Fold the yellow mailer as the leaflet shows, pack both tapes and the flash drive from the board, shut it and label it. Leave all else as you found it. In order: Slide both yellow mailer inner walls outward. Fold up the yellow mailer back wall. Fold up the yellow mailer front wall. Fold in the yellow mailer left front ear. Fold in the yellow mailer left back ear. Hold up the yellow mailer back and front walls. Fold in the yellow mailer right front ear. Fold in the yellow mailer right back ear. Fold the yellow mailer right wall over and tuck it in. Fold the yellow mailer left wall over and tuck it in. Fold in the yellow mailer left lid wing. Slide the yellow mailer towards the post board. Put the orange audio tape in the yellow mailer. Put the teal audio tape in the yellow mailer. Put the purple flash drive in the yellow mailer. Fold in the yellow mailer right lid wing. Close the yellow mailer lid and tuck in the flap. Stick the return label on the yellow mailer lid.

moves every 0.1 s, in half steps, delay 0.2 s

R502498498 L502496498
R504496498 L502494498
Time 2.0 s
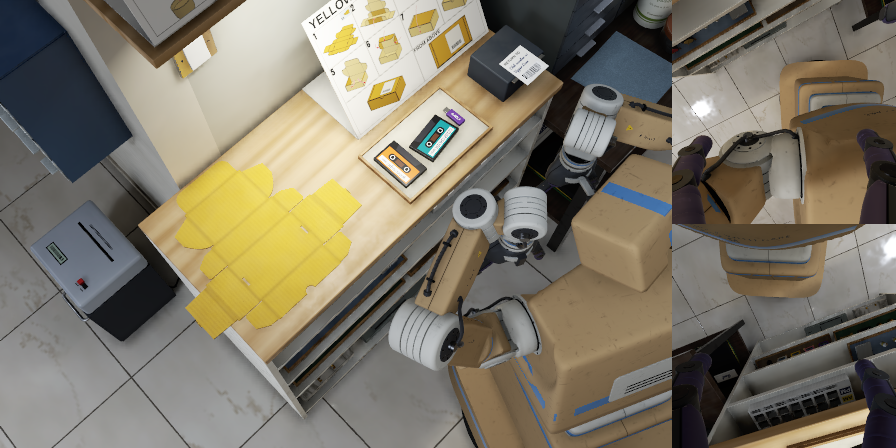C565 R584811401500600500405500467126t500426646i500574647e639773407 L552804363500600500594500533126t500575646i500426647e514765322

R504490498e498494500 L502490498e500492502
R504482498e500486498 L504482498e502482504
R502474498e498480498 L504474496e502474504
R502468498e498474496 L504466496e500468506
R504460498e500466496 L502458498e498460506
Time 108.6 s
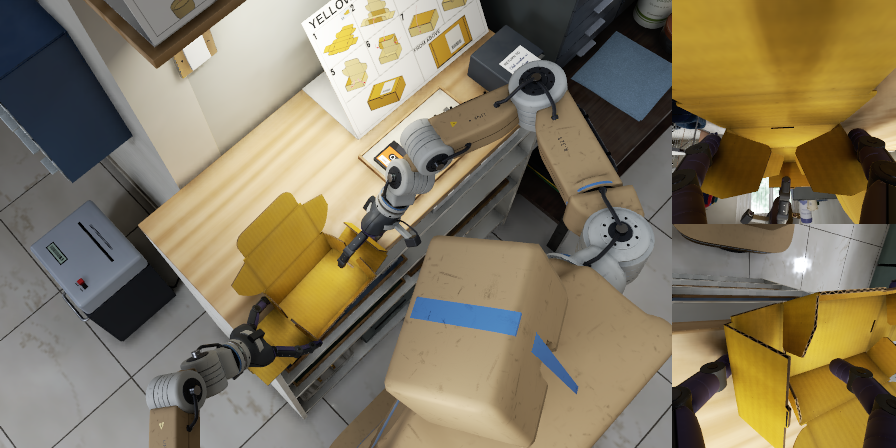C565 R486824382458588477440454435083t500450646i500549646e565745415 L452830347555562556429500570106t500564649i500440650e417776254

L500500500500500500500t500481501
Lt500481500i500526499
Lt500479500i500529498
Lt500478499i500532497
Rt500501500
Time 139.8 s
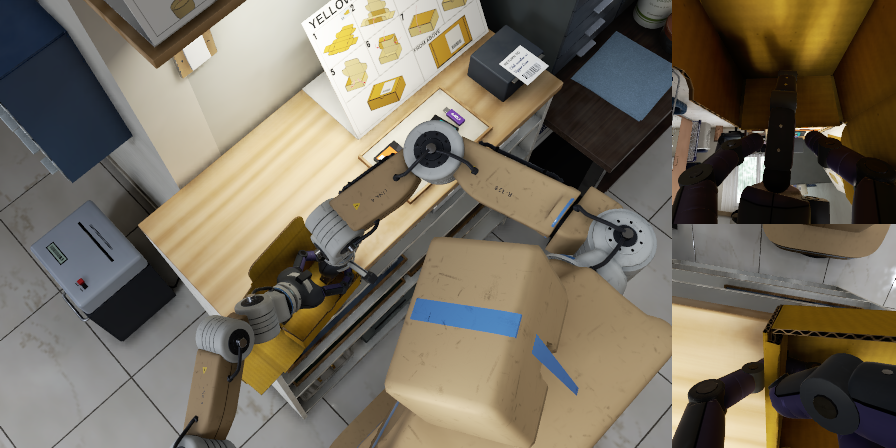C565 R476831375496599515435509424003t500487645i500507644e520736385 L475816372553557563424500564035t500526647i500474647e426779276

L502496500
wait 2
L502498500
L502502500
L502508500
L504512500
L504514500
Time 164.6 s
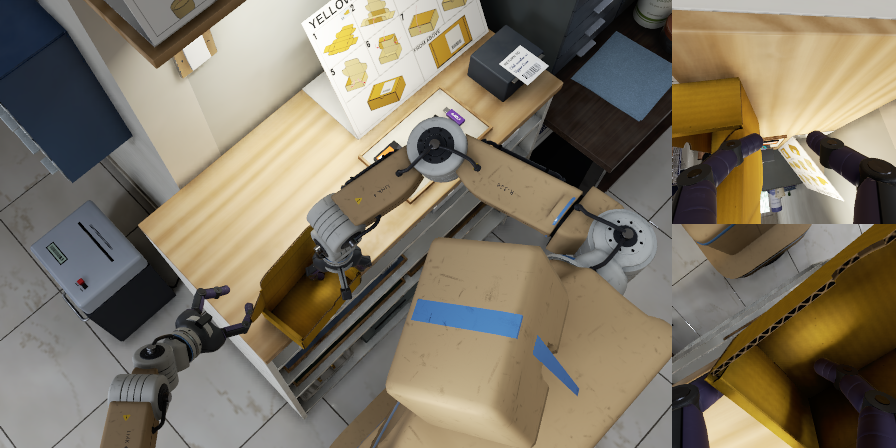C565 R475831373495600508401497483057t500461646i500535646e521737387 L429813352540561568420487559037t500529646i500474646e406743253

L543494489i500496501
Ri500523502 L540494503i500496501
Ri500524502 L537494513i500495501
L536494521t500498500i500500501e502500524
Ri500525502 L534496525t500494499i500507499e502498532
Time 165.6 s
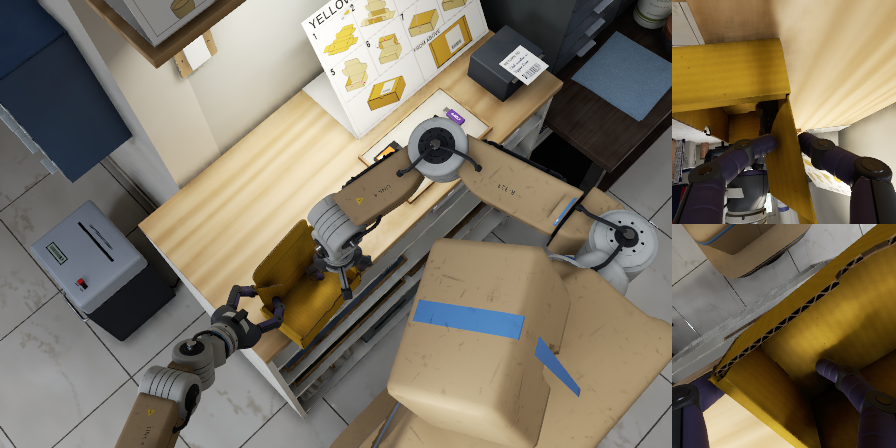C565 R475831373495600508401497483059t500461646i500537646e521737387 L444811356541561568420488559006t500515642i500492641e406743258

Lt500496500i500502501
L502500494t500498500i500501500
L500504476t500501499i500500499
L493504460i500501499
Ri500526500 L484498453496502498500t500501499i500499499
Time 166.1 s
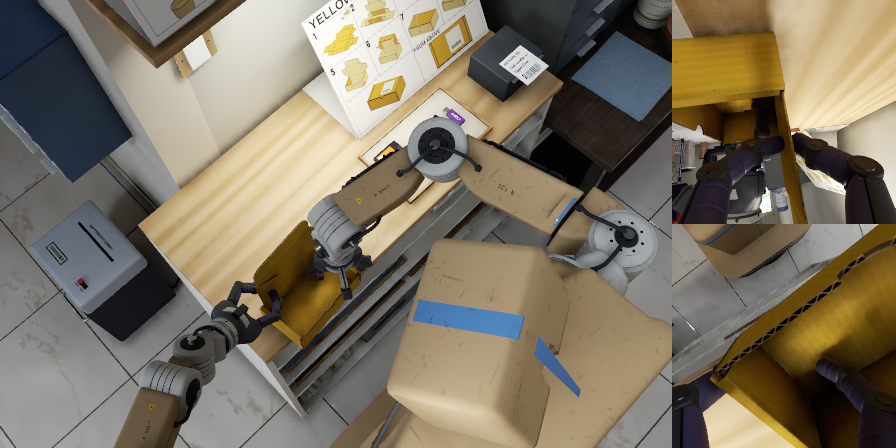C565 R475831373495600508401496483059t500461646i500537646e521737387 L444812355541561568420488559004t500514643i500493642e406744258

L478492454t500502499i500497500
L476490454494502498500t500508500i500487502
R506502498i500508500 L481494457494502498500t500527502i500467504
R506468498i500496502 L485506457494502498500t500538503i500454504
R506436500t500475500i500515496e502450502 L489518461494504498500t500541502i500454503
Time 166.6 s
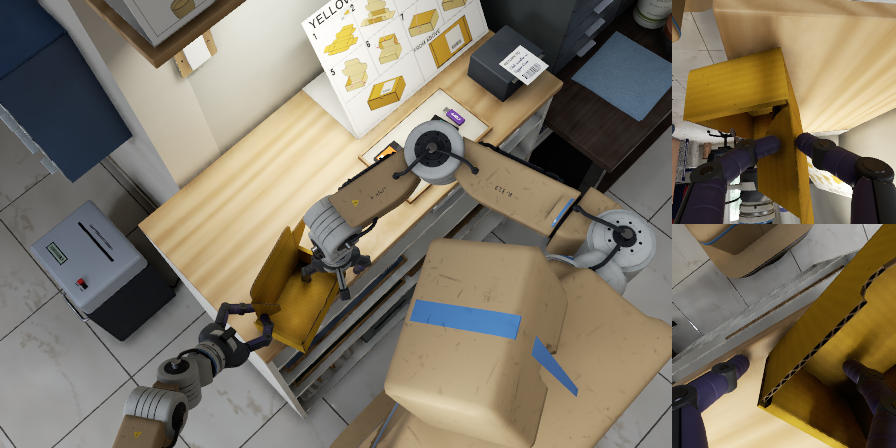C565 R475832373498600509401499483086t500461646i500563646e520737386 L438811344542563565421491560027t500526644i500481643e405741247

R504422504t500478500i500507498e504434498 L497528464494504498500t500532502i500465502
R507426512t500481499i500501499e508432497 L504538470494502498500t500521500
R509432519t500494499i500492501 L508544475496502498500t500508500i500487499
R518442529 L513544485496502498500t500505499i500493499
R533458538i500496501 L520542498494502498500t500503499
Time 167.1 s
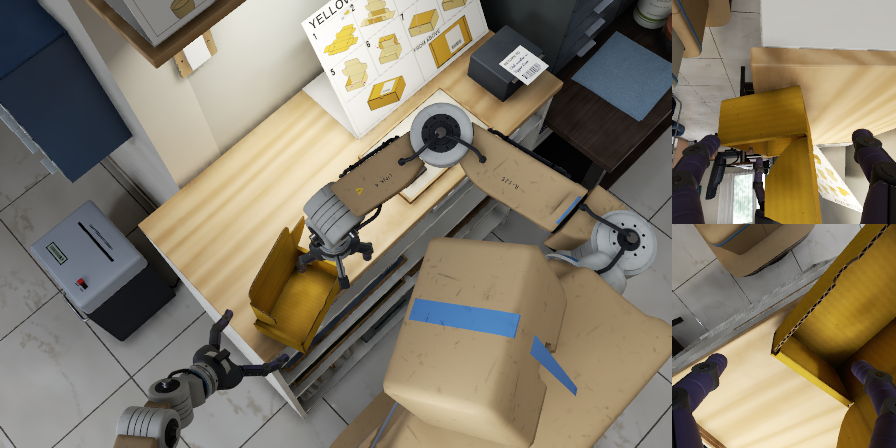C565 R476815375498600509401499483110t500439646i500566646e523723387 L437820335545565561422495562125t500573647i500431647e406744243

R544474547e541474535 L527538510494502498500t500502500e503516538
R550486550e543480537 L532530522494502498500
R550492552500490500500 L534522531498502498500t500499500
R548496552498470498500 L539514539502500496500
R544500555500448496500 L539504539506500496500
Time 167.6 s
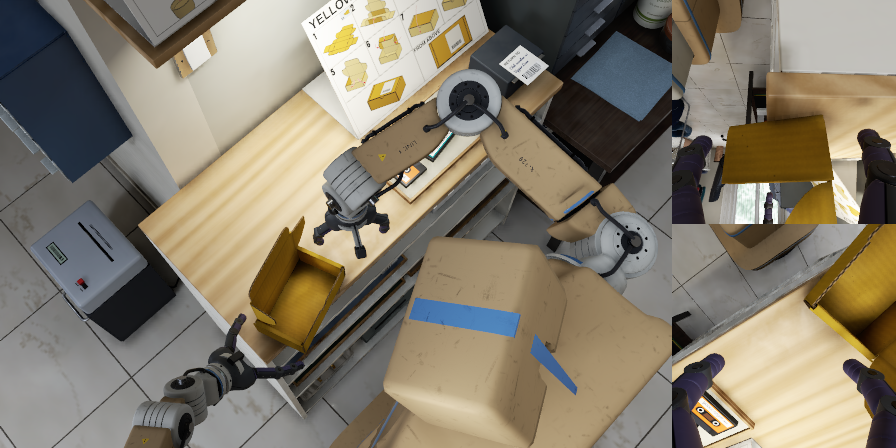C565 R486808387497600509402499480107t500438646i500562646e534716397 L443829338548567557423500564126t500575646i500426646e406749252

R538502557500428498500 L537500535508500493500
R535504562500416498500 L526498526t500489500i500511500
R535506562502410498500e540490519 L515498513504498498500t500488500i500513500
R535506562502410498500e537488515 Lt500489500i500512500
R535506562502408500500e540504521 Lt500492500i500510500
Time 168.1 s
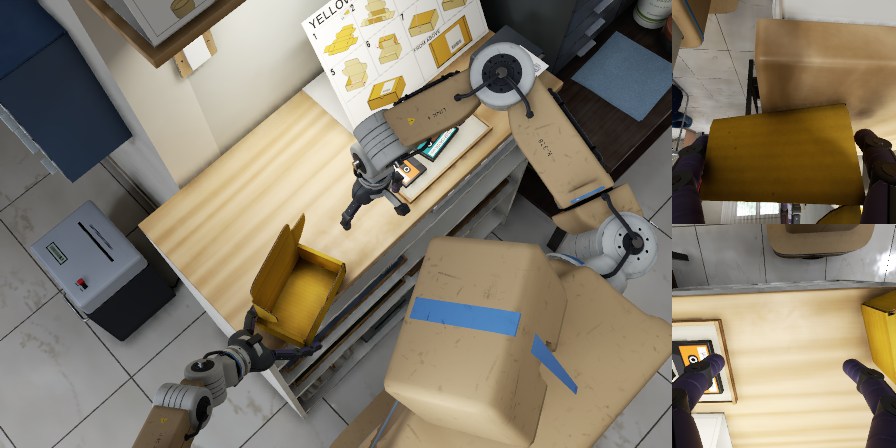C565 R495810402495600506432501426107t500438646i500562646e547714405 L451830346550562560423500564115t500566646i500434647e408753258

R533506562504410500500e542522527 Lt500498501i500504501
R535508562504408500500e540526525 Lt500492503i500518503
R535508562506408502500e538524521 Lt500482503i500532501
R533506562506408502500e538524519 Lt500476502i500537499
R533506562506410502500e529520514 Lt500474501i500537497
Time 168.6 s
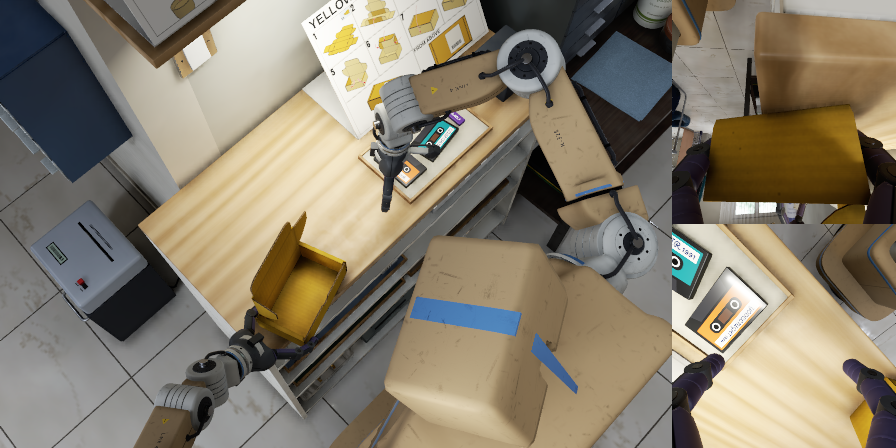C565 R503812418491600502507503400107t500438646i500562646e558717411 L451830346550562561423500564103t500563647i500443648e408754258

R533506562506410502500e527520512 Lt500471500
R528504550506426504500e523522510 Lt500472500
R518502525504458502500e510514505 Lt500475501i500533498
R506498506 Lt500477501i500532498
Lt500479501i500529499
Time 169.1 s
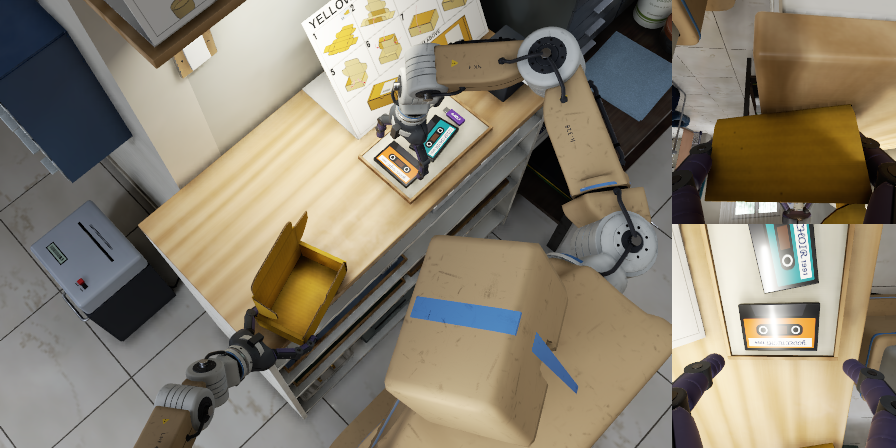C565 R510814431488599500566507425107t500438646i500562646e565722414 L451830347550562561423500564101t500562647i500444647e408754257

Lt500480501i500526499
R502498498 Lt500482501i500524500
Lt500483501i500522500
L502498496t500485502i500520501
Li500518501
Lt500486502i500517501
hold
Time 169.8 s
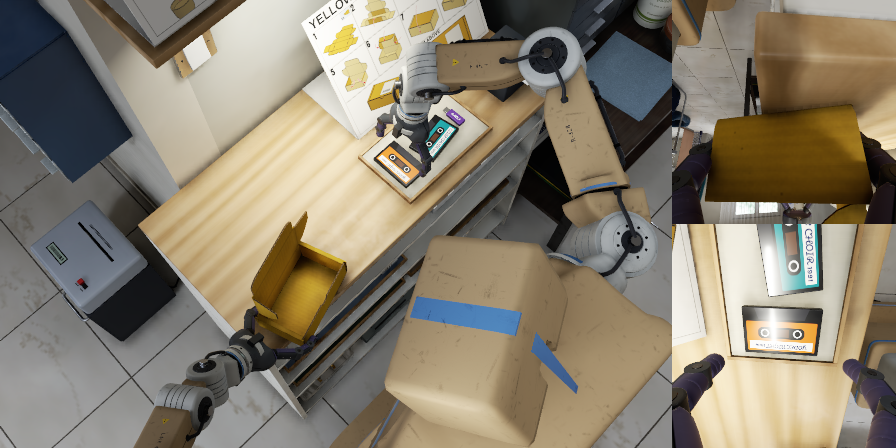C565 R510814431489599500567508426107t500438646i500562646e565722414 L451830346550562561423500564102t500563646i500444647e408754257

Li500516501
R502500500 Lt500487502
R501528510496498494500 L502498502500502500500t500488502i500514501
R502560520491498487500 L505498508500504500500i500513501
R499568516491498489500e437560491 L507498517500508500500t500489502
R500558506e467554492 L510498525500512500500t500489501
R504540500 L514498531500514500500i500513501
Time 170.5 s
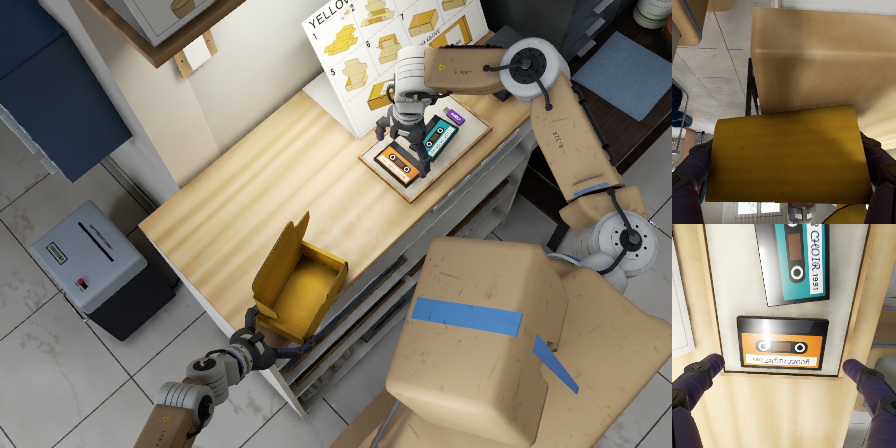C565 R510824435495600495568500426107t500438646i500562646e556729412 L451830348552561559425500566103t500563646i500443647e408754260

R504526498 L517498537500516500500
R502510498 L517498543500518500500i500512501
Rt500504500i500495500 L518498547500518500500
R502502498 L520498547500518502500
Ri500494500 L519498545500518502500
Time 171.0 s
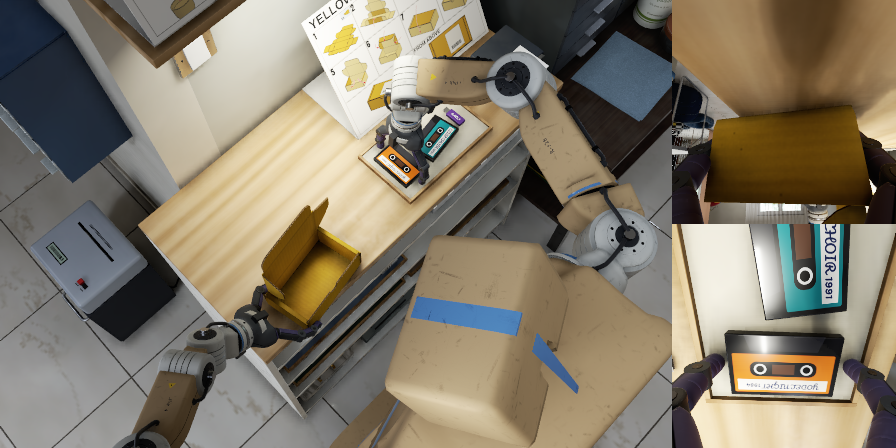C565 R510830435495600495568500426107t500438646i500562646e555734412 L455830358561561551436500577103t500563646i500443647e413754274

Rt500505501i500493501 L517496539500516500500
R502500496i500492501 L513496533500512500500
R502488496 L510498523500508500500
R502472496t500500501i500492501 L507498514500506502500
R498446494t500499500i500497501 L504498504
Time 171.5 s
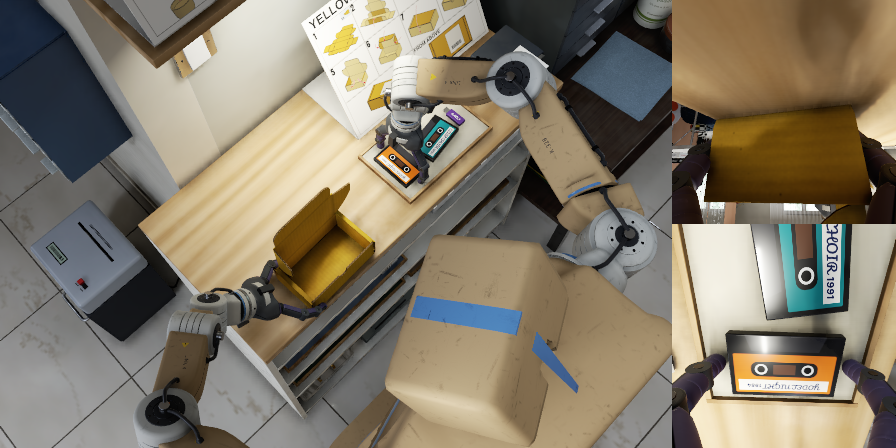C565 R510829435495600495568500426099t500442646i500557646e555733412 L459830368567561543446500584103t500562646i500443647e420755287

R495428490t500504501i500493501
R495446488t500509501i500487501 L502498496500500500500
Rt500511500i500485500
Rt500502499i500502499
R502498498t500499499
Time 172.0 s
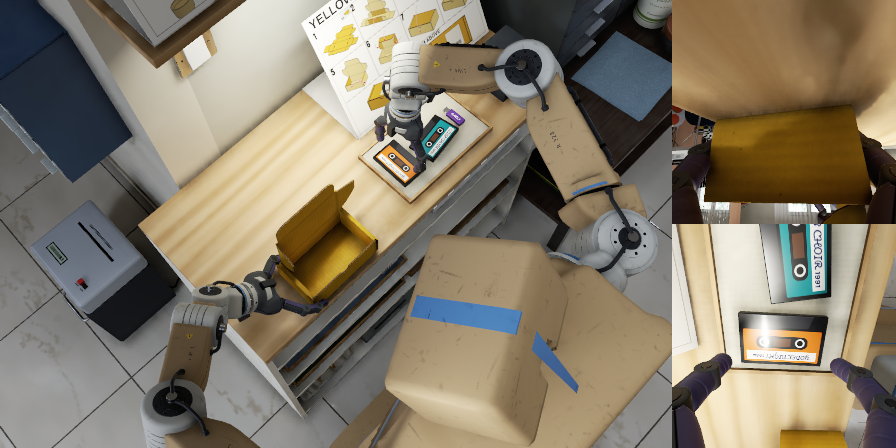C565 R509818434495600495568500426080t500448647i500545647e557727412 L459830369567562542447500585103t500562646i500443647e421754289

hold
hold
R502496496i500502500
hold
hold
hold
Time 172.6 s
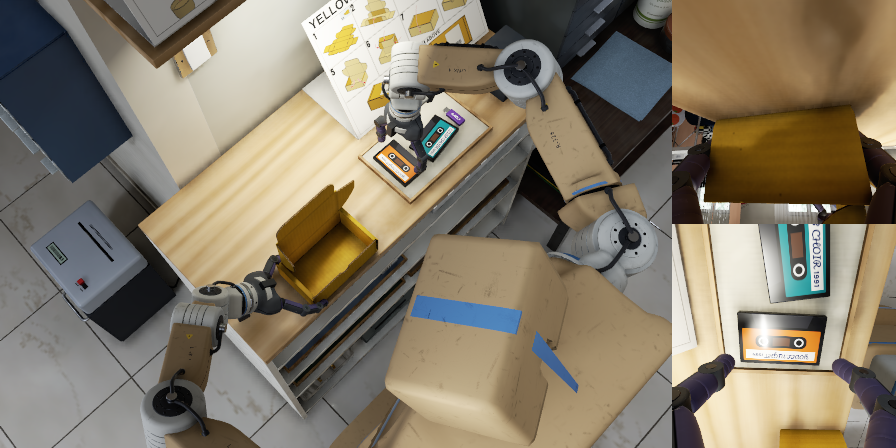C565 R509818434495600495568500426089t500447646i500552646e557727412 L459830369567562542447500585103t500562646i500443647e421754289

R502512502500502500500t500496500i500504500
R502528506t500491500i500509500
R502542502500502500500
R502544500
R502536498t500498500
R502522496
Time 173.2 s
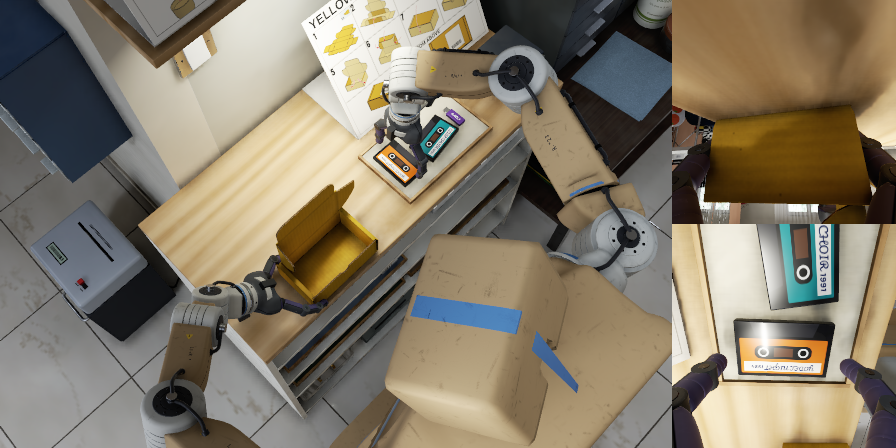C565 R509826435495600495567499426105t500439646i500561647e555732412 L459830369567562542447500585103t500562646i500443647e421754289

R500510496
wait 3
Rt500506500i500495500
hold
Ri500494500
Ri500494500
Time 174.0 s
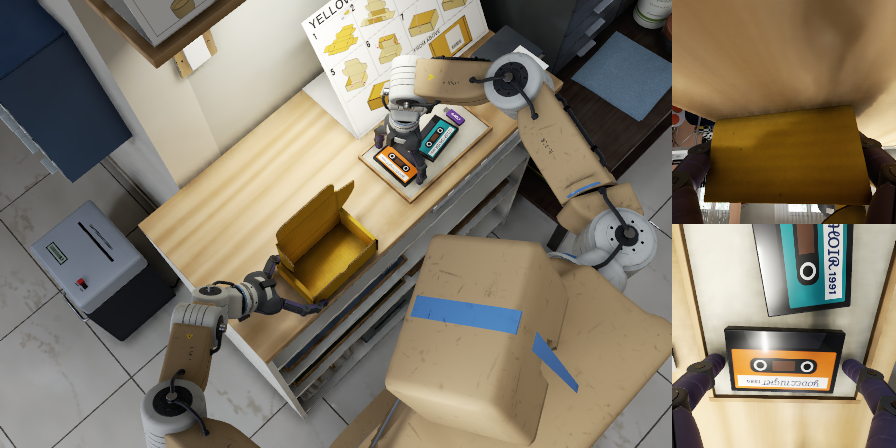C565 R509830435495600495567500426103t500440646i500560646e555734412 L459830369567562542447500585103t500562646i500443647e421754289

hold
Rt500499500i500498500
Rt500503501i500492501
Rt500508501i500485501
Rt500512501i500481501
hold
R502498498t500513500i500480500
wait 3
R502484496
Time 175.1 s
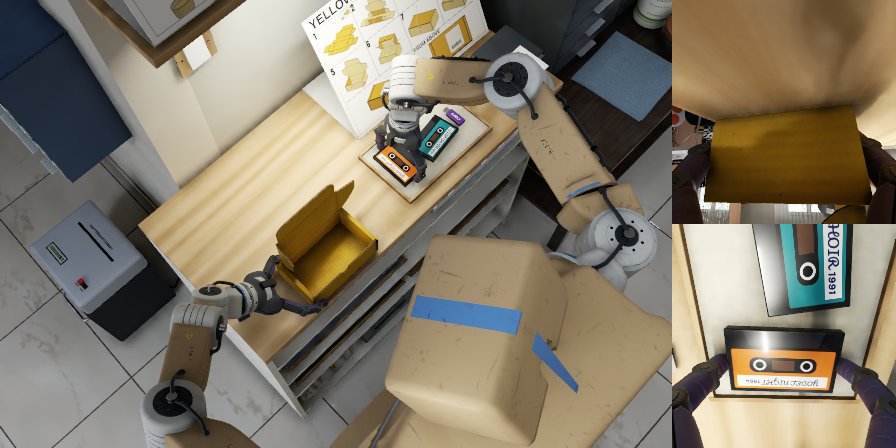C565 R509830435495600495567499425095t500443646i500555646e554734412 L459830369567562542447500585103t500562646i500443647e421754289

R502468496
R498442494
R493428485500506500500
R486432453500536498500
R484448423500568496500t500511501i500481500
R481452407502586498500e506476498
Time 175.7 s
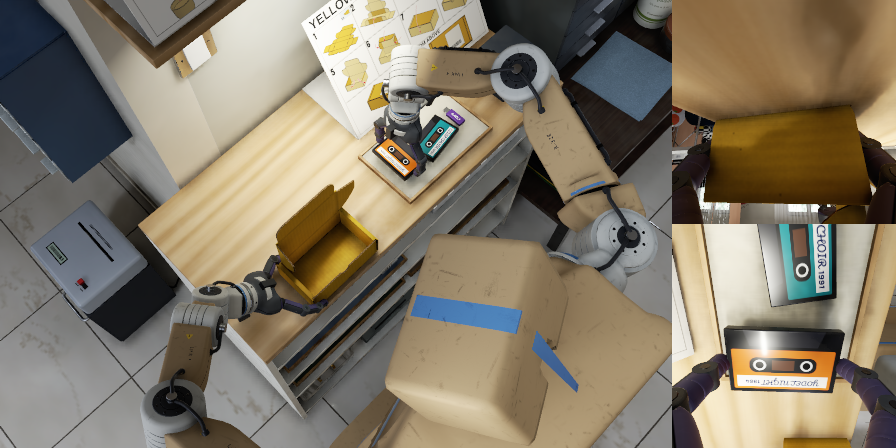C565 R508818433495600496564500423095t500443646i500555646e557726412 L459830369567562542447500585103t500562646i500443647e421754289

R479454405502590498500e491466491
R473460404500592498500e471464482
R463468409498590498500i500483501e450468474
R447480416498588500500t500511501e433480467
R434490419500590502500e421490460
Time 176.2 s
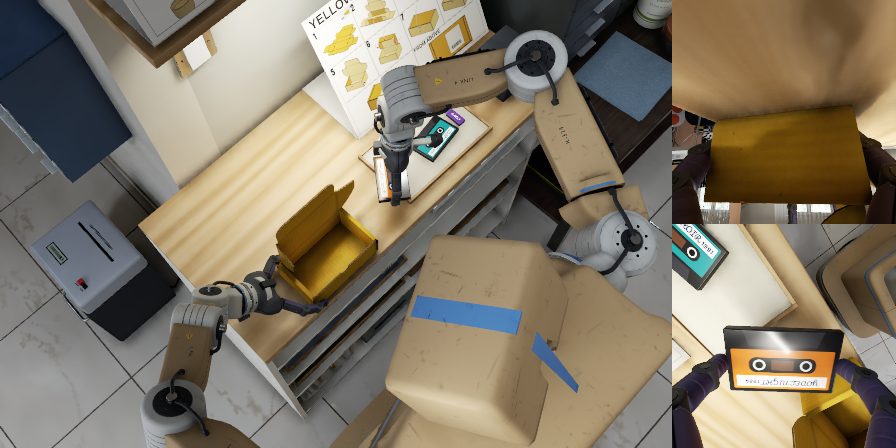C565 R502807410495600501492501400095t500443646i500554646e555718410 L459830369567562542447500585103t500562646i500443647e421755289

R426496423500584502500t500512501i500483500e414494450
R424496426500572504500t500513501i500481500
R426498429500544502500
R430504429e427500435
R437524437e433512437
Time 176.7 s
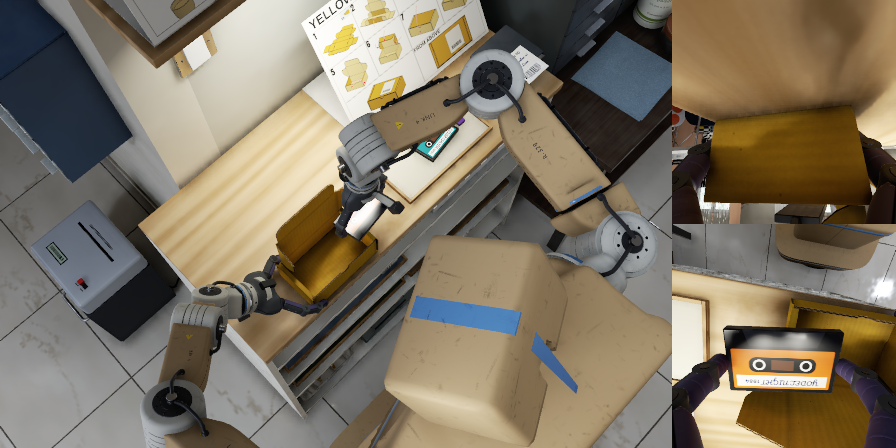C565 R484806391496600505429501429094t500443646i500554647e534718397 L459830368567562542447500585103t500562646i500443647e421754289

R452548453e448534454
R474574474e464560477
R491588491
R502584500
R504564500
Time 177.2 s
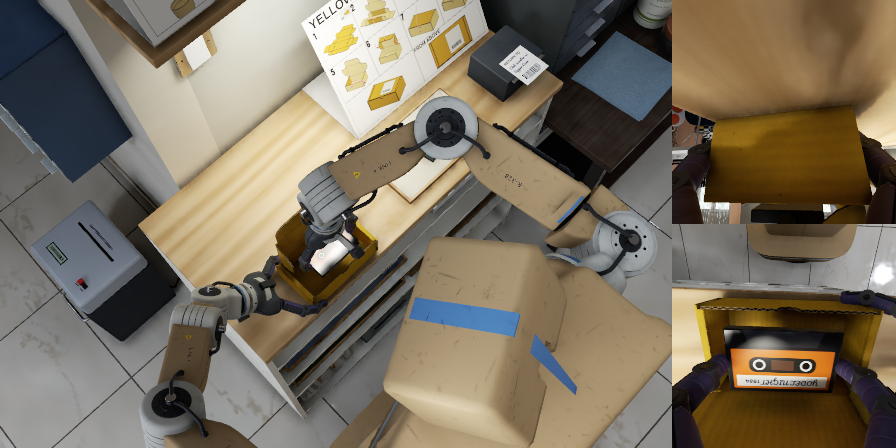C565 R471818379496600505427501432094t500443646i500554647e522727386 L459830368567562542447500585103t500562646i500443647e421754289

R504540500
R504520500500500502500
hold
Rt500510501i500486500
Rt500503500i500495500
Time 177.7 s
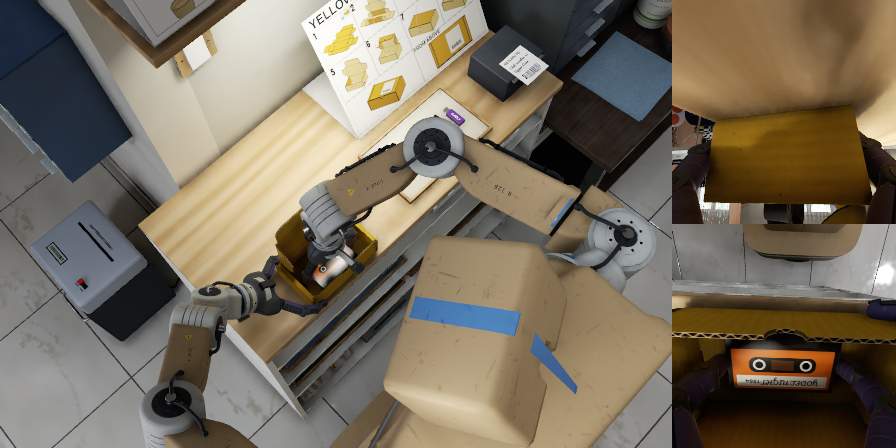C565 R471831379496600505427500432094t500443646i500554647e521734386 L459830368567562542447500585103t500562646i500443647e421754289

Rt500499500i500501500
Rt500497500i500503500
R504498500t500495500i500505500
Rt500494500i500508500
Rt500496500i500506500
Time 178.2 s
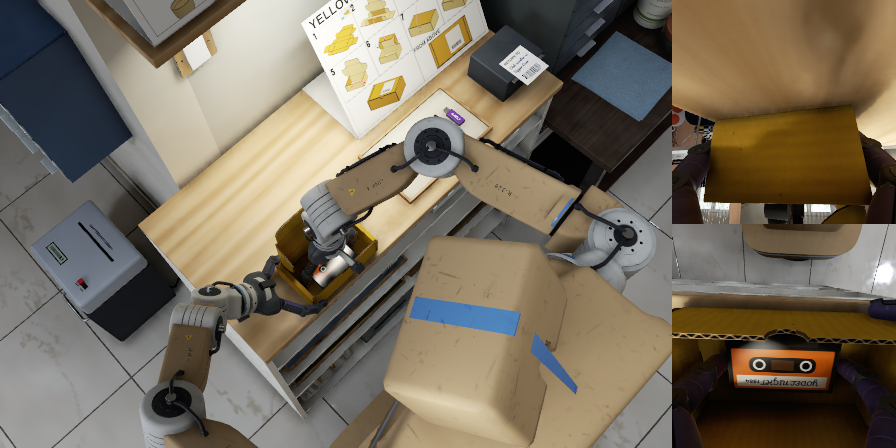C565 R471831379495600505427500432101t500440646i500557647e521734386 L459830368567562542447500585103t500562646i500443647e421754289

Rt500499500i500503500
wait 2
R504494500
R504476500
R502452500t500501500i500499500
R502420498
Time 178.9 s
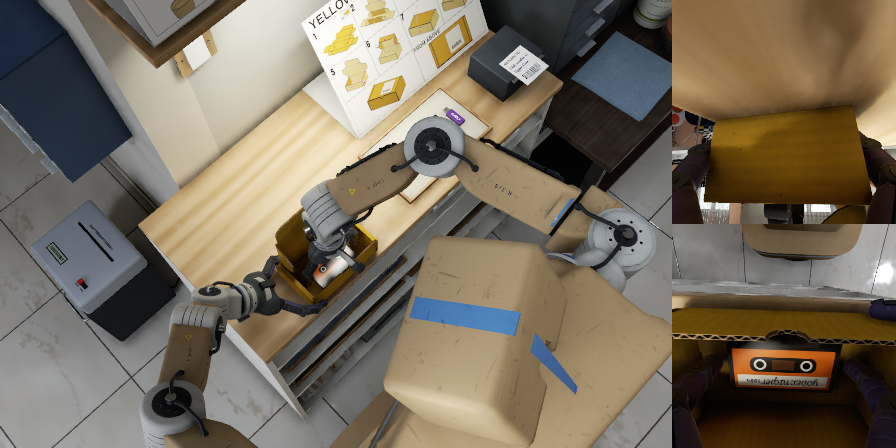C565 R471830379495600505427500432109t500437646i500563647e521733387 L459830368567562542447500585103t500562646i500443647e421754289

R506400502t500501500
R523402518
R545422537e545444533
R567454557
R580482570
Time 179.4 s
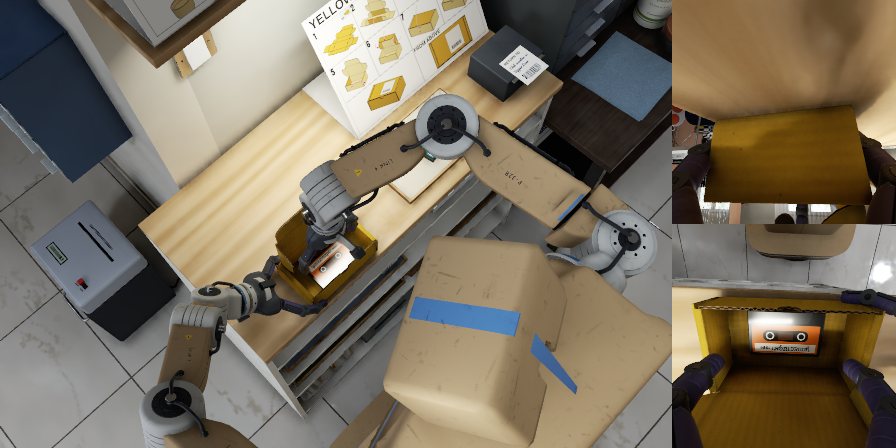C565 R474809381495600505427500432108t500437646i500562647e528719391 L459830368567562542447500585103t500562646i500443647e421754289

R584496576
R584498576500498500500
R582502578502494502500
R580504582504492502500e583498540
R577508584504492502500e577500530
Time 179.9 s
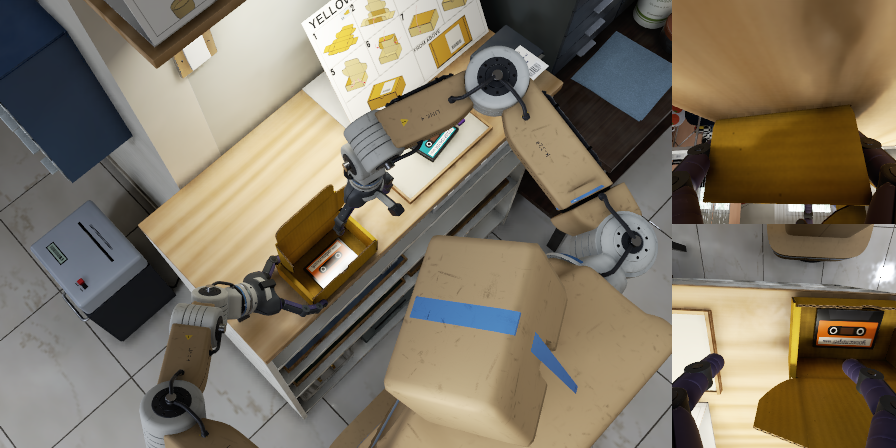C565 R493806400494600505428499431108t500437646i500562647e549716407 L459830368567562542447500585103t500562646i500443647e421754289

R571510589504494502500
R567514587504494502500
R567514591504494502500
R565514587504492502500
R567514589504492502500
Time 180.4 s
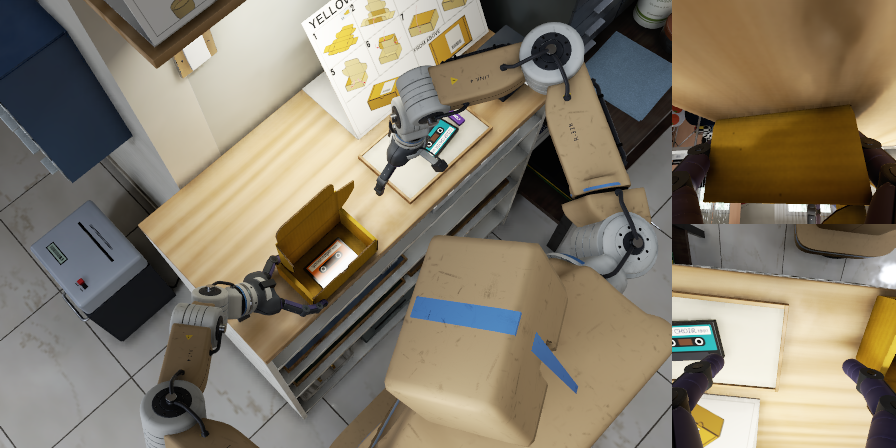C565 R512809423491599508433500426108t500437646i500562647e569718413 L459830369567562542447500585103t500562646i500443647e420755289

R567514589506492504500
R562512580506494504500
R540506551504496502500
R515500517
hold
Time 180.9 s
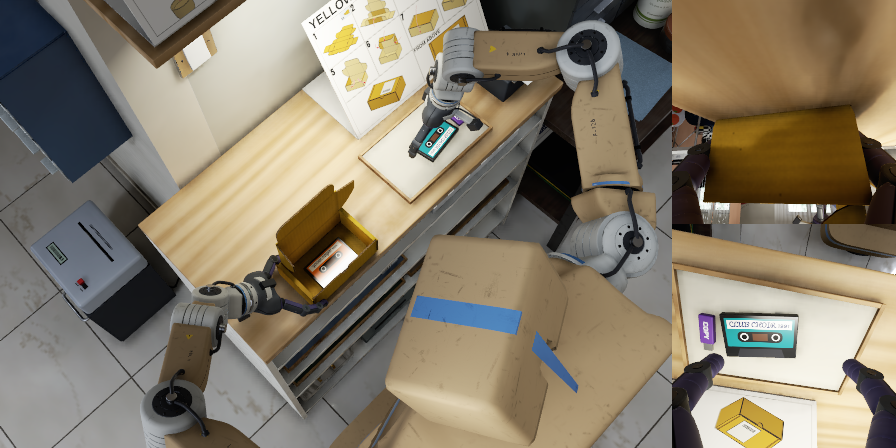C565 R528813445488599510438500422108t500437646i500562647e581723415 L459830369567562542447500585103t500562646i500443647e421755289

hold
hold
hold
R498496496
hold
hold
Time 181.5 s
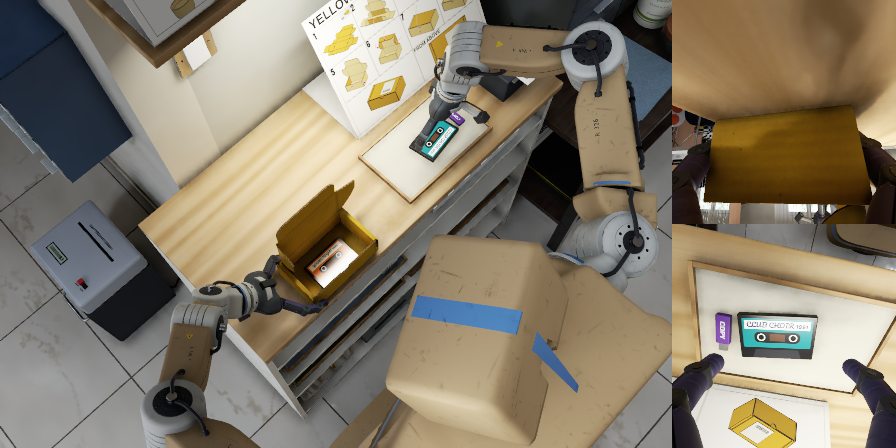C565 R529813446488599511438501422108t500437646i500562647e581723415 L459830369567562542447500585103t500562646i500443647e421755289

R500496498
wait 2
R492528501493500492500
R486558505487500487500e426550506
R486564503
R496548498496500496500
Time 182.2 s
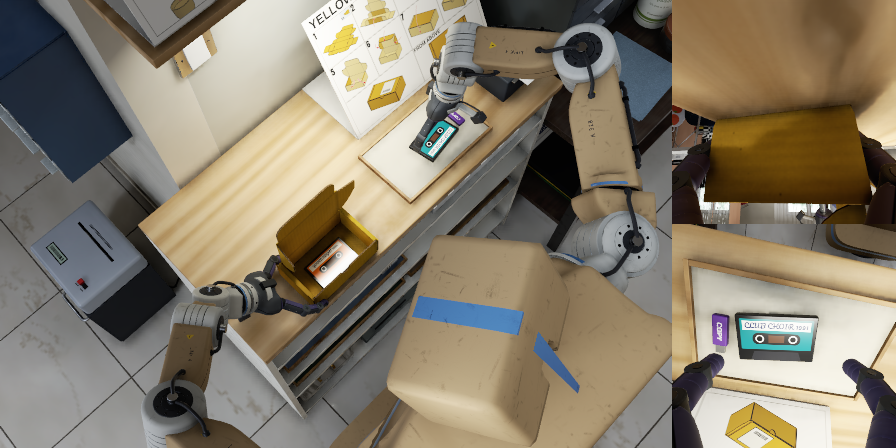C565 R527819447493600506438500422108t500437646i500562647e574727416 L459830368567562542447500585103t500562646i500443647e421755289

R502528496
R502516496
R497506492
R493500486
R489498481
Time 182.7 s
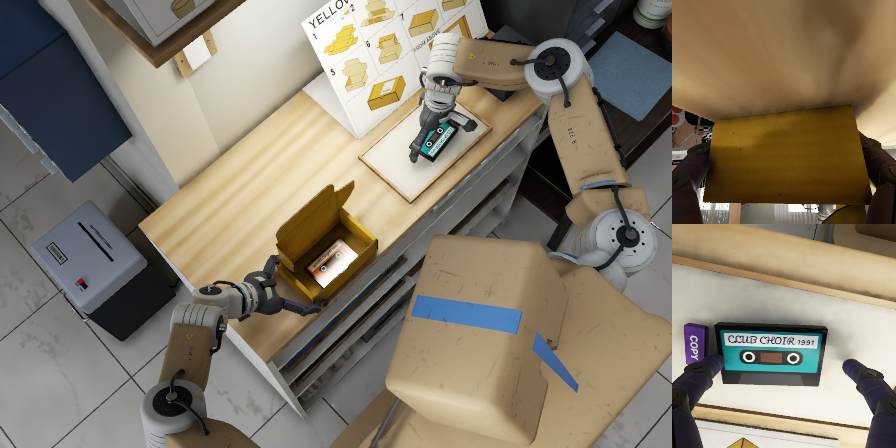C565 R526828447495600504438500422108t500437646i500562647e570733416 L459830369567562542447500585103t500562646i500442647e421754289

R487496481t500502501
R491488485
R497482492t500503501
R509484507
R517490517t500500499
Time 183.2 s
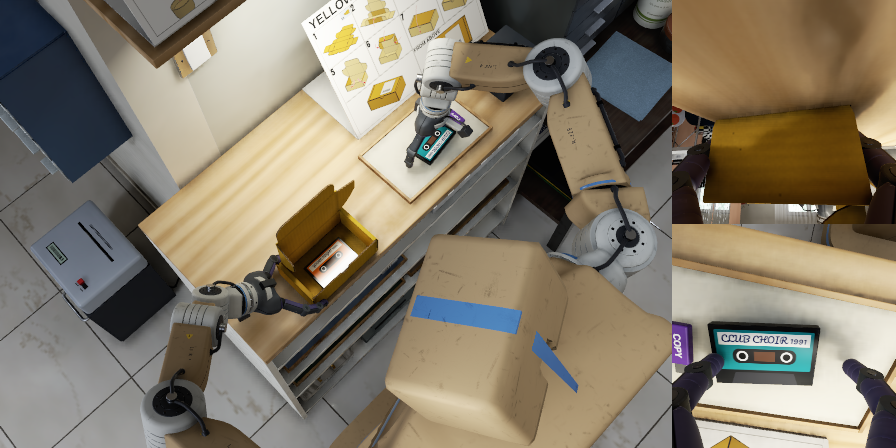C565 R524826444495600504438500422107t500438646i500562647e570732416 L459830369567562542447500585103t500562646i500442647e421754289

R515494513
Rt500499500
hold
hold
R502502500
R502508504
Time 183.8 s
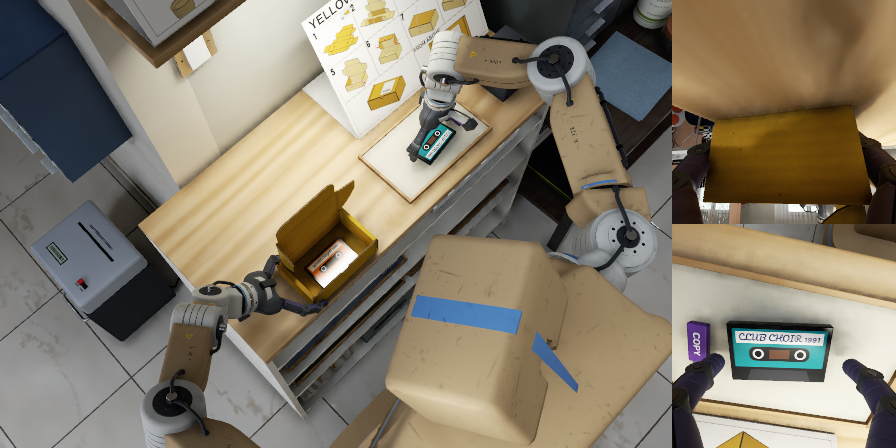C565 R526826447494600504438500422107t500438646i500562647e571732416 L459830369567562542447500585103t500562646i500442647e421754289

R502516502
R502520498
R502514496
hold
hold
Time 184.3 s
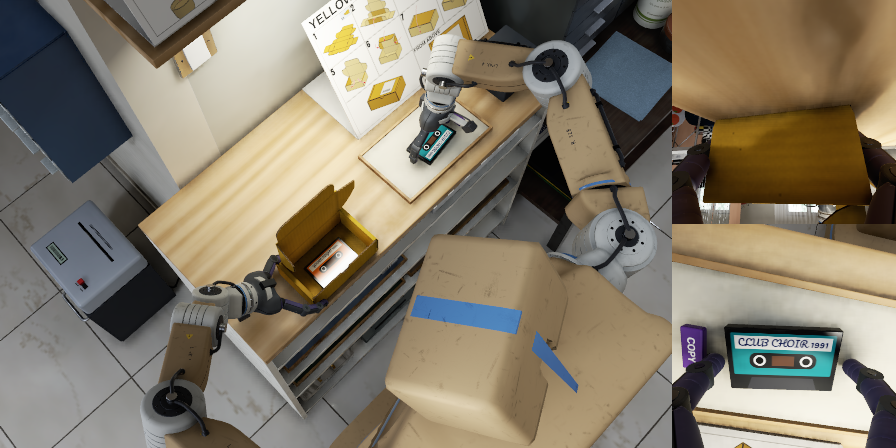C565 R527830448495600504438500422107t500438646i500562647e570734416 L459830369567562542447500585103t500562646i500442647e421754289

hold
Rt500505500i500495500
hold
Ri500495500
Rt500504500i500494500
Ri500494500
Rt500499500i500498500
Rt500504501i500491501
Rt500509501i500485501
Rt500512501i500480501
hold
Rt500513500i500480500
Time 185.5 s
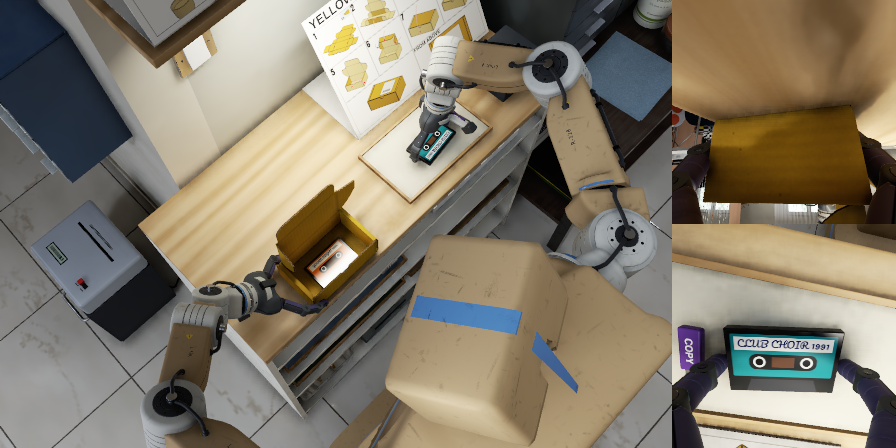C565 R526830448494600504438500422096t500443646i500555646e570734416 L459830369567562542447500585103t500562646i500442647e421755289

hold
Ri500480500
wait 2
R502484498
R500466498
R496442494
R489430483t500512501i500481500
R472436454500502500500
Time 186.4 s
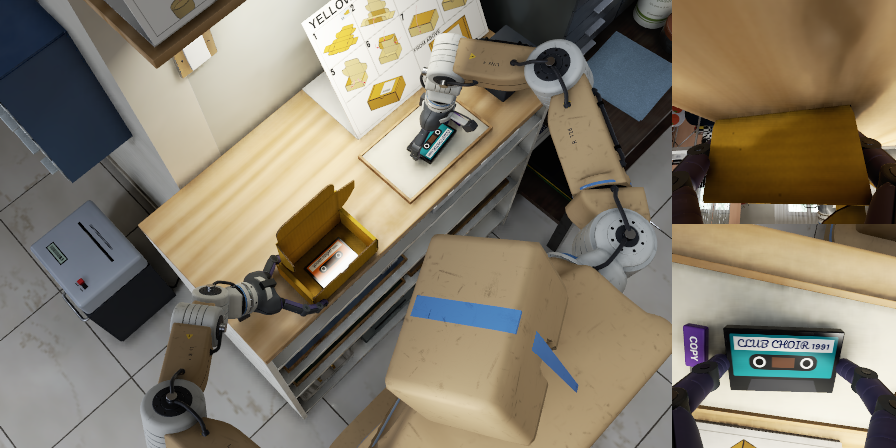C565 R526826448494600504438500422095t500443646i500554646e571731416 L459830369567562542447500585103t500562646i500442647e421754289

R456456425500506500500
R447466410500508500500e469478492
R445468404500508498500
R447468408500508498500t500511501i500482500
R447470408498506500500e449474484
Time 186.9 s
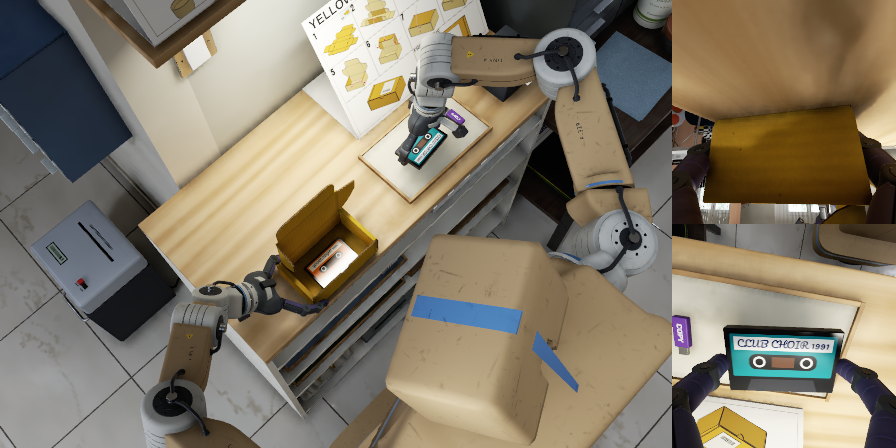C565 R517813433494600505435500424094t500443646i500554646e568724415 L459830369567562542447500585103t500562646i500442647e421754289

R445472408498506500500e444472480
R443472410498508500500i500483501e438472475
R437478411498508500500e427476467
R431486415498508500500e421482462
R426494421
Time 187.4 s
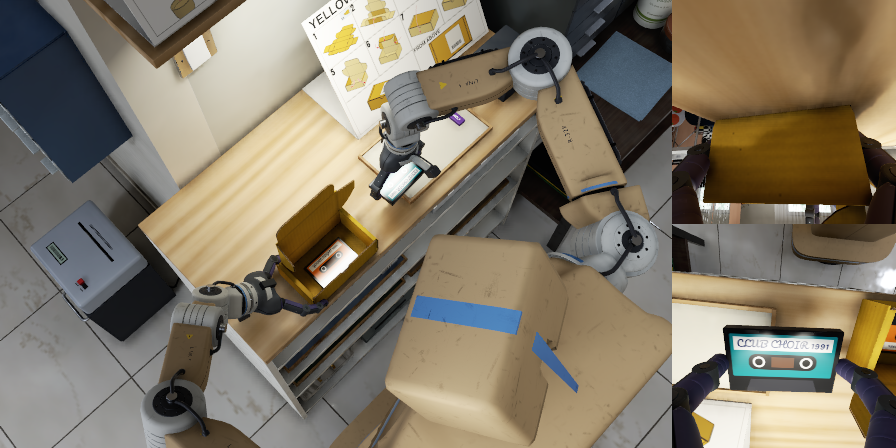C565 R502807410495600505430500429095t500443646i500554646e554717409 L459830369567562542447500585103t500562646i500442647e421754289

R422496424500504500500t500513501i500481500
R424498426
R424500426
R428512429i500480500
R435530435
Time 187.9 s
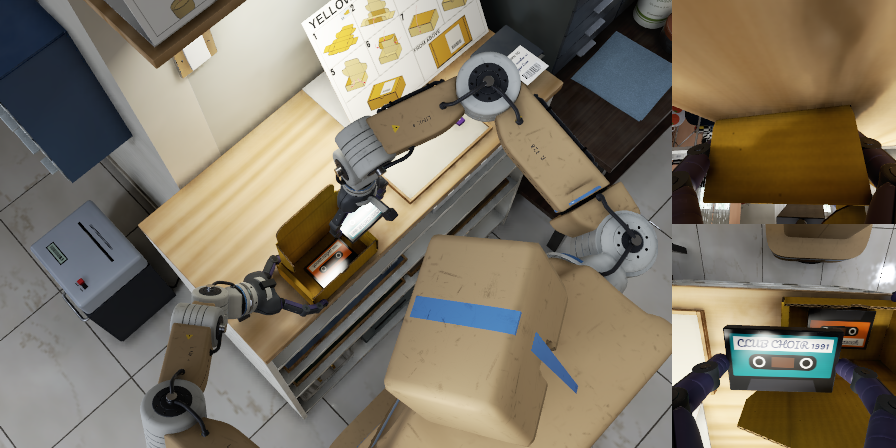C565 R483806390496600505427501432094t500443646i500554647e533717396 L459830369567562542447500585103t500562646i500442647e421754289

R459560459
R485584483e472554480
R500584498e486556497
R504566502e492552501
R504540500
